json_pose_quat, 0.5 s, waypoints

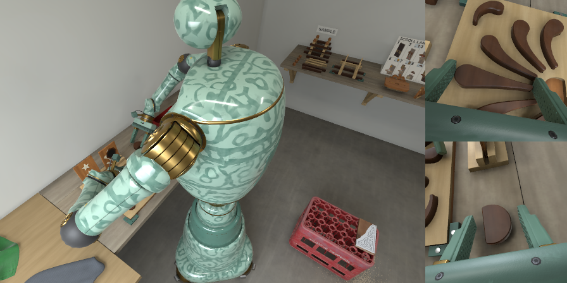R 486 -98 824, 8 74 -67, 99 -11 0, 57. L 371 74 828, -12 -75 -65, -99 17 0, 103. Base. Camera -159 528 1667, 25 -66 -71, -93 -38 3
{"right": {"position": [0.486, -0.098, 0.824], "rotation": [0.272, -0.680, -0.609, -0.304], "gripper": 0.057}, "left": {"position": [0.371, 0.074, 0.828], "rotation": [0.318, 0.585, -0.695, 0.271], "gripper": 0.103}, "base": [0.000, 0.000, 0.000]}

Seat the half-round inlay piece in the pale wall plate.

{"right": {"position": [0.486, -0.097, 0.823], "rotation": [0.271, -0.680, -0.610, -0.304], "gripper": 0.025}, "left": {"position": [0.371, 0.074, 0.826], "rotation": [0.317, 0.585, -0.697, 0.268], "gripper": 0.110}}
